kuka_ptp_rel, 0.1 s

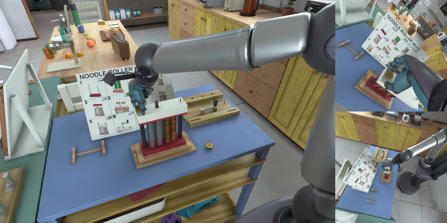R joints -24 18 13 89 -30 45 45, 533 279 244, -2 -1 -100, 99 11 -2, 37, tips 15 21 124, 24 72 125, 7 73 125, -10 40 65, -21 39 58. Torso joints 605. Base. Camera -16 361 645, 75 -25 -61, -34 -94 -3

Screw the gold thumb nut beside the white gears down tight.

PTP_REL {A1 5.96, A2 0.89, A3 5.10, A4 -0.44, A5 6.92, A6 -0.52, A7 -14.30}
GRIP(37.0)
